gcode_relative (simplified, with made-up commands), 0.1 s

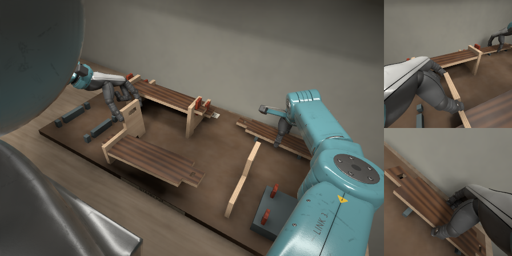R 726 -228 40, 0 -1 -100, 100 -1 0, 58, tips 20 6 125, 21 79 126, 4 79 127. L 486 185 122, 0 -61 -80, -100 0 0, 46, tips 16 -4 125, 16 -84 125, 7 -45 62. Camera 67 -211 547, 69 32 -65, 48 -87 8

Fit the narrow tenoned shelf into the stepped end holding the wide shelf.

T1 G91 G1 X-0.4 Y0.4 Z3.9 A0.0 B0.0 C0.0 S42.6
T2 G91 G1 X0.0 Y0.0 Z0.0 A0.0 B0.0 C0.0 S30.9
